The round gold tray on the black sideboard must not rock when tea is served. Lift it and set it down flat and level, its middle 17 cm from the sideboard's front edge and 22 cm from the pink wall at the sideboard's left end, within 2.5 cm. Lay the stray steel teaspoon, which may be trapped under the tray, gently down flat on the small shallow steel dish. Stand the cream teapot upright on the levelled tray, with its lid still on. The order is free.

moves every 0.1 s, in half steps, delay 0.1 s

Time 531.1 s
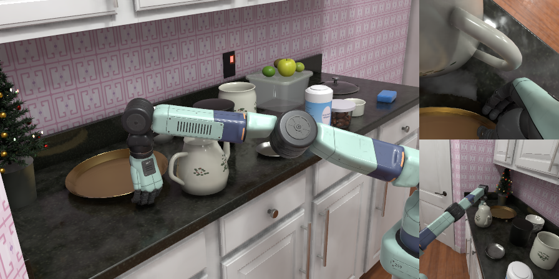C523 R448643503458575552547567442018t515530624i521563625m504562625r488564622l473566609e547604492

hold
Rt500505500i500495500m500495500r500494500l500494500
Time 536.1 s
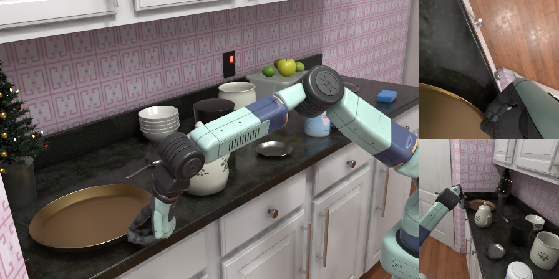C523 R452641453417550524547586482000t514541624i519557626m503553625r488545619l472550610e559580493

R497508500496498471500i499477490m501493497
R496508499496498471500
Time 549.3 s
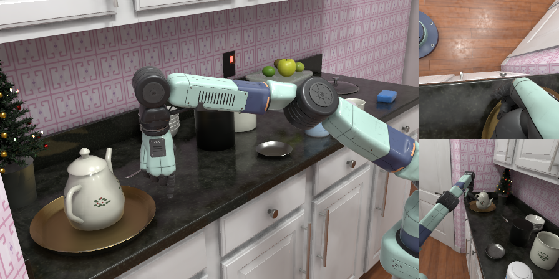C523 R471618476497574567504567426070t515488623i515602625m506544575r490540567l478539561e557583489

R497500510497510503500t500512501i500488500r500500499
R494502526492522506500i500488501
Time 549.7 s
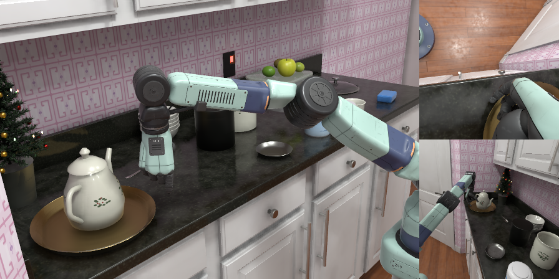C523 R470619480501577564494564423051t515500624i515589625m506544574r490540566l478539560e557583492

R477502596467584524500t500511490i501488483
R476504610463596529500t501512483i501490487e543480617
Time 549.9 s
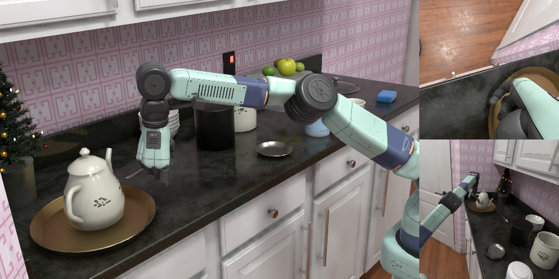C523 R469619486510582556473556422039t515508621i516580613m506544574r490540566l478539560e559582498

R475506620459604531500t501510486i501491495
R476506623459606531500t501510492i501490499
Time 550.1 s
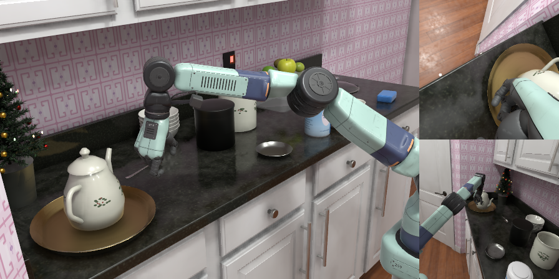C523 R467620496517589542446544428029t517515609i517575608m506544574r490540566l478539560e563580509

R473510623462608530500t500510497i501489500
R470516623466610532500t501512499i501495500
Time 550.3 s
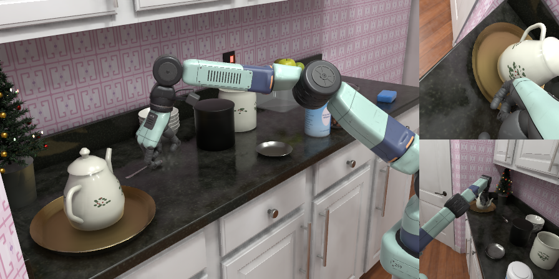C523 R465620505519595526423531444020t517521607i517568608m506544574r490540566l478539560e568578517

R462528624474612531500i501496500
R456536625483614530500e535482529
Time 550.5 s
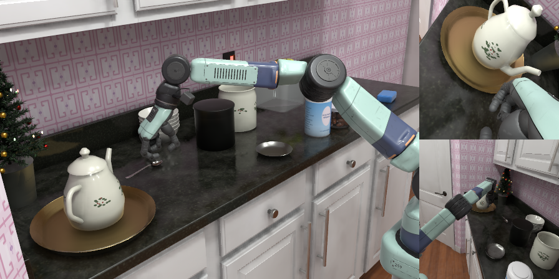C523 R462622515517598511407520470012t517528606i518565608m506543574r490540566l478539560e573575523

R446550621491614526500t500497500i500499500
R441556620498616522500t499494500i499498500m500500499r500500499l501500499
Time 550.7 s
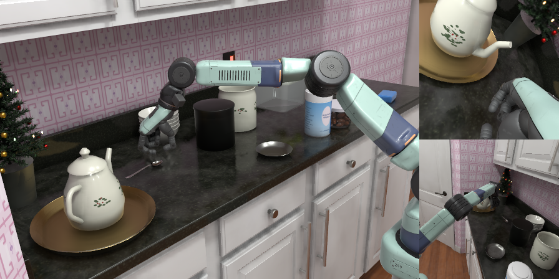C523 R458626525512599502401512502010t518529606i518564608m506543574r490540566l478539560e575574524

R438560612503612518500t500502500i500499500m501500500r499500500l501500500
R440558603506604515500t500501500m500500499r500500499l500500499
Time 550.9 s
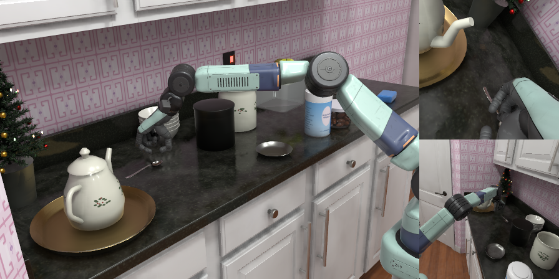C523 R453631535507600499406507534013t517526607i518563608m506543574r490540565l479539559e572576521

R448548581507586514500
R459538562505566509500t500501500m500500501r500500501l500500501
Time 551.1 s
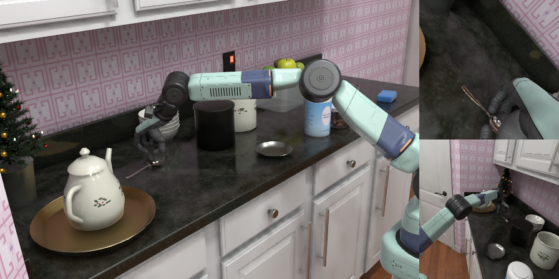C523 R448636543503600498419503558011t517528606i518563608m506543573r490540565l478539559e566581517

R475522536505542507500t500500499i500499500m500500501r500500501l501500500
R487512518503522503500t500501500i499500500
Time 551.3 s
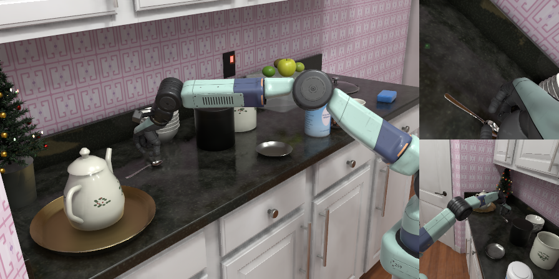C523 R445638547500600499429501570010t517529606i518563608m506543574r490540566l479539560e562585515

Ri499499500
Ri500499499m500500499r500500499l500500499
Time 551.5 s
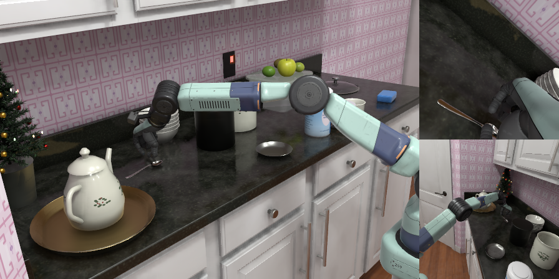C523 R445638548500600500431500573009t517529606i518563608m506543574r490540566l479539559e561586514

Rt500502500i500500499m499500500r500501500l500500501
Ri500501500m500500501r500500501l500500501
R498508499m500500501r500500501
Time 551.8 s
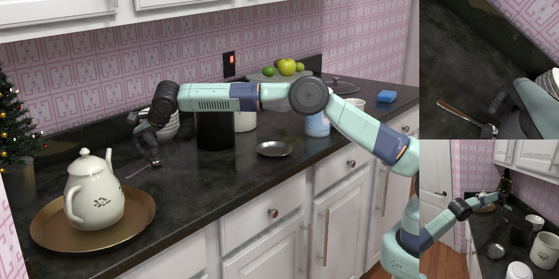C523 R445639548500600500431500573008t517530606i518563607m506543574r490540566l479539560e561586514

R497532500
R496554502
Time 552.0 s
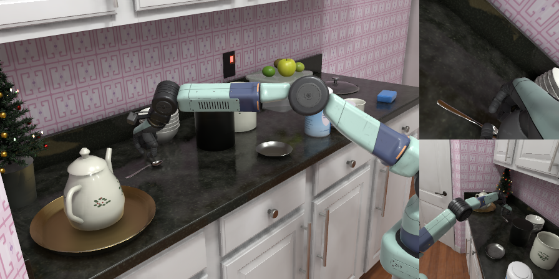C523 R444640548500600500431500573008t517531606i518563608m506543575r490540566l479539560e560586514

R499562502e495514512
R499550502
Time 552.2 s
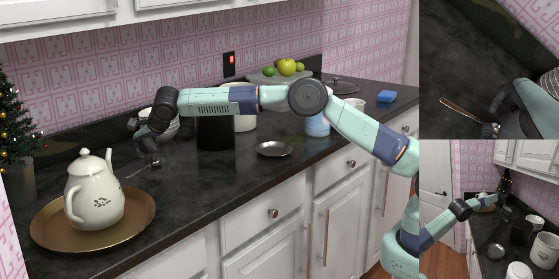C523 R444645548500600500431500573008t517531606i518563608m506543575r490540566l479539560e560588514

R500530500
hold
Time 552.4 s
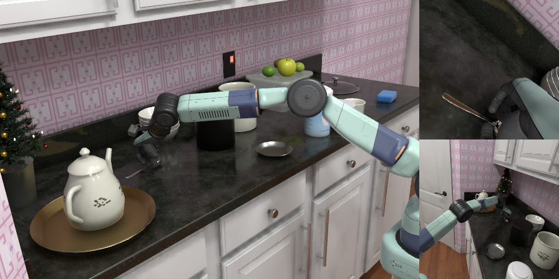C523 R444649548500600500431500573008t517531606i518563608m506543575r490540566l479539560e560588515

hold
Rt500505500i500495500
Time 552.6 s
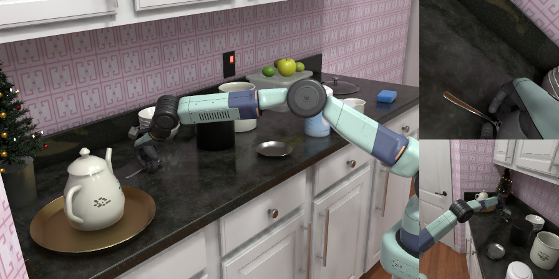C523 R444649548500600500431500573008t517531606i518563608m506543575r490540566l479539560e560588516

hold
Ri500495500
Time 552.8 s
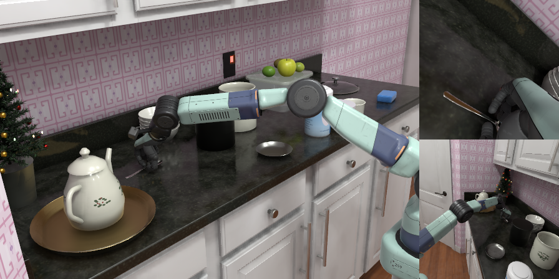C523 R444649548500600500431500573003t517534606i518560608m506543574r490540566l479539560e560588515

Ri501495500
Ri500495500
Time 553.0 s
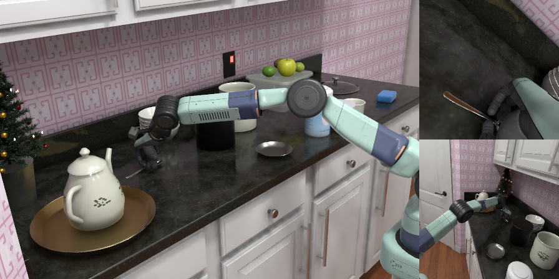C523 R444649548500600500431500573000t517536606i518558608m506543574r490540566l479539560e560588515

Rt500501500i500495500
Rt500502500i500495499
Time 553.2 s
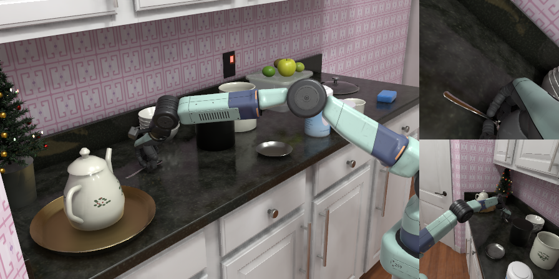C523 R444649548500600500431500572000t517536606i519555608m506543574r490540566l479539560e560588515

Rt500503500
Rt501500499i501498499m500500499r500500499l500500499
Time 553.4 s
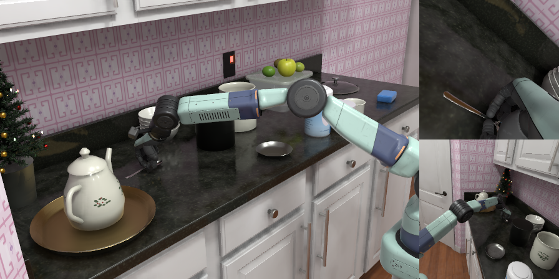C523 R444649548500600500431500572000t517537607i519553608m506543574r490540566l479539560e560588515

Rt501503498i501497498m500500497r500500497l500500497
R500498500
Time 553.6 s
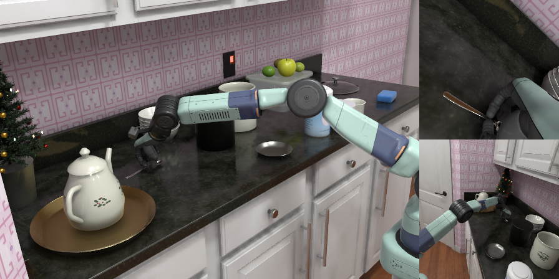C523 R444649548500600500431500572000t518536606i519553608m506543573r490540565l479539559e560588515

R500488500t500504498i500496498m500500497r500500497l501500497
R500472500m500500497r500500497l501501498
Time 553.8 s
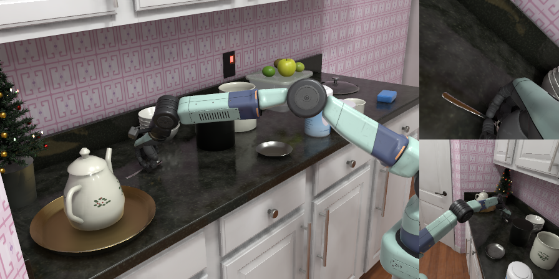C523 R444649548500600500431500572000t518537606i519552608m506543571r490540563l479539557e560588515

R500452500m500500497r500500497l501501498
R500444500t500504498m500500497r500500497l500500498
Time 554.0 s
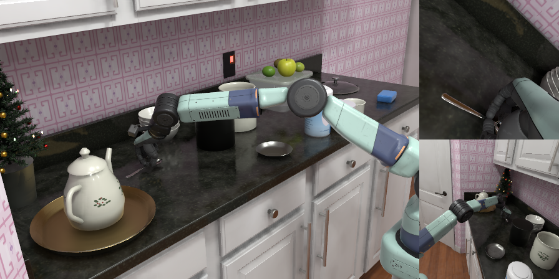C523 R444646548500600500431500572000t518537606i519552608m506543569r490540561l479540556e560588515

R500456500m500500497r500500497l500500498
Rm500500497r500501498l500500498
